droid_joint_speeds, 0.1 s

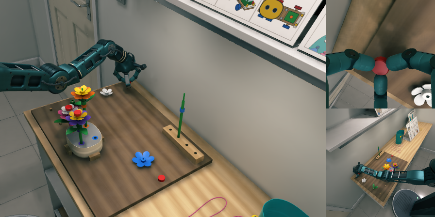R joints -19 55 48 -14 -53 -159, 727 196 854, 19 6 -98, -98 -3 -19, 18, tips 0 -17 136, 15 9 136, -15 9 136. Torso joints 575. Base. Camera 119 -850 1634, 49 62 -61, 82 -58 7

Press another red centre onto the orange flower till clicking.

[0.00, 0.01, -0.02, 0.00, 0.01, 0.00, 0.98, 0.000, 0.000, 0.000, 0.000, 0.000, 0.000, 0.000, 0.000, 0.000, 0.076, 0.000, 0.000, 0.00]
